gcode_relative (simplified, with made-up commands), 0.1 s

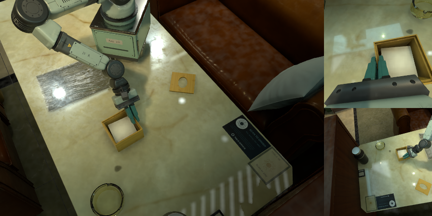R 169 -442 73, 45 -46 -77, -71 -70 1, 9. Camera 399 -957 1038, -12 52 -85, 98 22 0

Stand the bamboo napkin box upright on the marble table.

G91 G1 X0.2 Y-0.1 Z10.6 A0.0 B0.0 C0.0 S0.3
